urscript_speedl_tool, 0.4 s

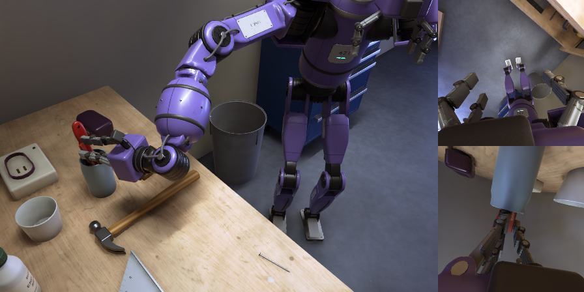R -329 577 641, -90 21 38, -38 4 -92, 14. L 400 370 761, 0 100 0, -100 0 7, 128. Camera 739, 0 66 76, 100 0 0

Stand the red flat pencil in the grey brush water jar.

speedl(in_tool([0.000, -0.001, -0.002, 0.00, 0.00, 0.00]), a=5) # right
rq_move(198) # right
speedl(in_tool([0.000, 0.000, 0.000, 0.00, 0.00, 0.00]), a=5) # left
rq_move(0) # left
